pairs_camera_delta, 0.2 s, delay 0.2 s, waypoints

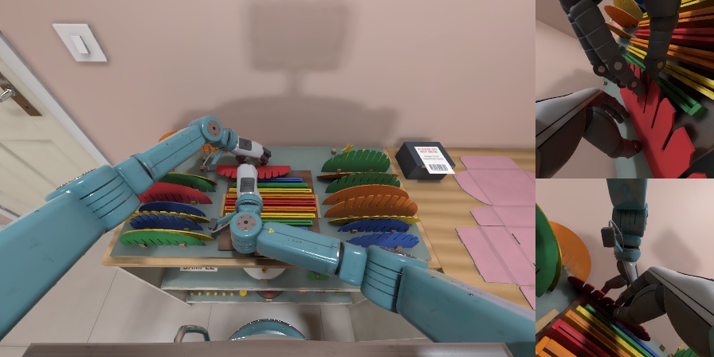R -57 -7 642, 1 -8 100, 1 -100 -8, 1, tips 15 37 125, 21 52 126, 4 52 126. L -49 -55 729, 2 30 95, -100 6 0, 46, tips 15 -16 124, 21 -77 125, 4 -78 125. Base. Head 0 52. Camera 575, 0 -62 -79

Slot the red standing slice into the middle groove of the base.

R: position x=+0 y=+0 z=+1 rotation rx=+0.1 ry=+0.0 rz=+0.0 grip=-1 thumb thumb_x=+1 thumb_y=+11 thumb_z=-4 index index_x=+0 index_y=-5 index_z=-2 middle middle_x=+0 middle_y=-4 middle_z=-2 | L: position x=-2 y=-29 z=-28 rotation rx=-0.6 ry=+0.2 rz=-0.2 grip=+1 thumb thumb_x=+0 thumb_y=+0 thumb_z=+0 index index_x=+1 index_y=-1 index_z=+0 middle middle_x=+0 middle_y=+0 middle_z=+0 | base forward=+0 left=+0 turn_left=+0.0 | head pan=-0.1 tilt=-0.1
